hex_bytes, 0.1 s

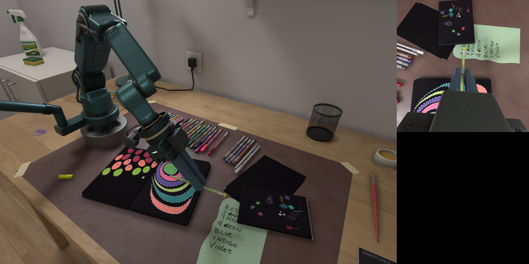R -7 369 351, 52 85 -13, -38 9 -92, 7. Camera 434, -1 56 83, 100 2 0

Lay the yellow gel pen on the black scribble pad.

8FD7B78AE79B835832EDF
